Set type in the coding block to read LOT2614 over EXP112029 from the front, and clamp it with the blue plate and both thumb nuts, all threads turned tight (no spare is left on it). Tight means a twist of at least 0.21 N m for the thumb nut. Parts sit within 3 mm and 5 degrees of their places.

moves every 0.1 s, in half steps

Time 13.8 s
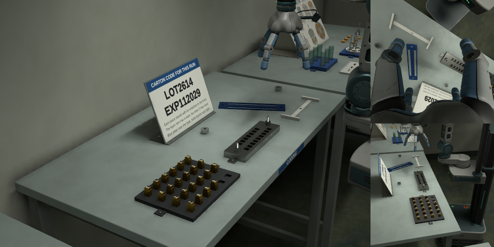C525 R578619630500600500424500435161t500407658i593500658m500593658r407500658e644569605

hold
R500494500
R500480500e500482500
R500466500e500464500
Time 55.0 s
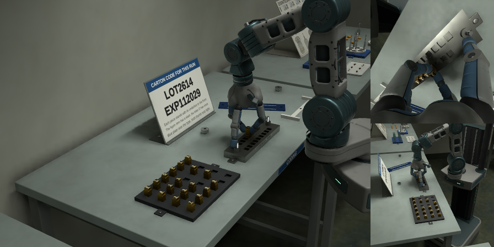C525 R546662591513599506417507555009t500487656i598500656m500515657r402500656e585562547

R496502500
R496500500499500502500
R496500500498500504500
R502502501498500513500
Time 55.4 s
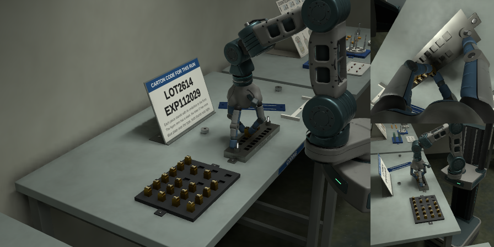C525 R545663591511599506416506554009t500487656i598500656m500515657r402500656e585562547

R506506501497500519500
R508508502496500522500
R508512502495500520500
R506508501498500513500
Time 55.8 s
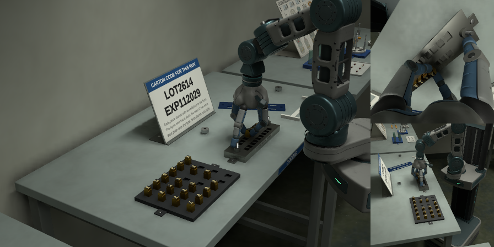C525 R546664591497600503416495555009t500487656i598500656m500515657r402500656e590561544

hold
Rt500525484m500459466
hold
Rt500519488m500467476
R500500500t500507497m500488494
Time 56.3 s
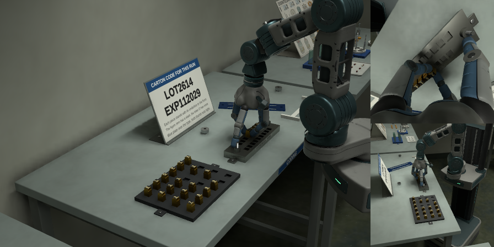C525 R547664591496600504416494555009t500487656i597500656m500515657r402500656e591561543

R500502500t500499500m500501500
Rt500497500m500503500
hold
R500492500m500501499
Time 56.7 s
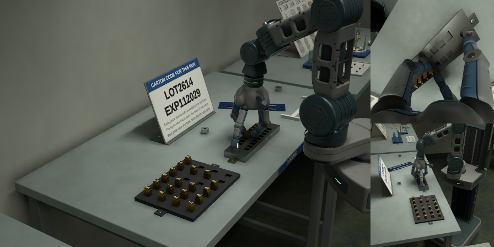C525 R547665591496600504416494555016t500484656i597500656m500518657r402500656e591561544

R500478500
R496456496
R486442488t500498501i513500493m500501501r487500493
R461454467498500499500t500497501i520500488m500502501r482500489
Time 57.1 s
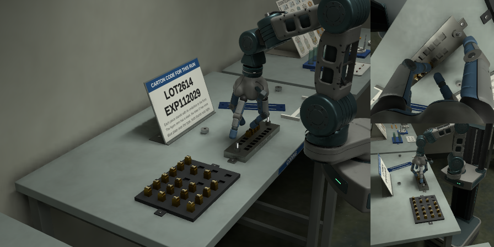C525 R544655589496600504416494555017t500483656i603500654m500519657r397500653e594561540

R433476447t500497501i520500487r480500487
R418492435496500498500i515500488r484500489
R416498431i509500493
R416500431498500499500t500499500i506500495r494500495
